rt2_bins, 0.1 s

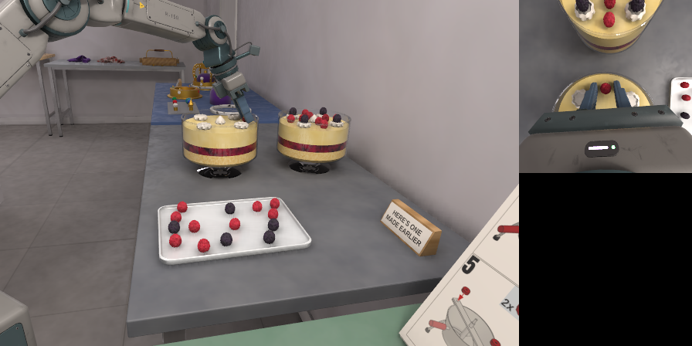R 769 -146 151, 33 -29 -90, -66 -75 0, 30. Base. Camera -53 -604 360, 83 42 -37, 46 -89 4

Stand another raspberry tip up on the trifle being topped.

0 128 128 130 128 128 128 186 128 128 128
